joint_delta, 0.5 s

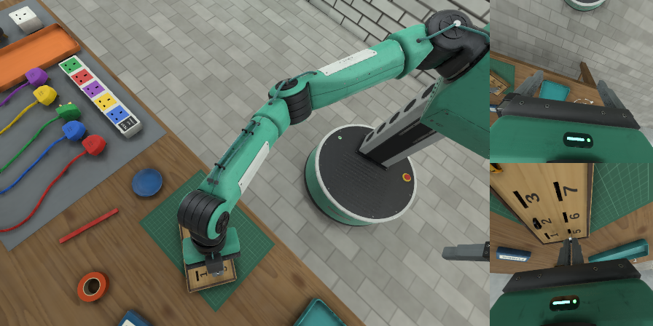R joints 71 37 -45 50 77 -81 -43, 826 -400 57, 35 37 -86, -73 68 0, 5. L joints 117 11 -93 80 -65 96 -111, 577 -31 273, 0 0 -100, 0 100 0, 110. Torso joints 458. Camera 786 -412 660, -34 -13 -93, -55 83 9

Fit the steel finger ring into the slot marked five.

R491498501495499509494495
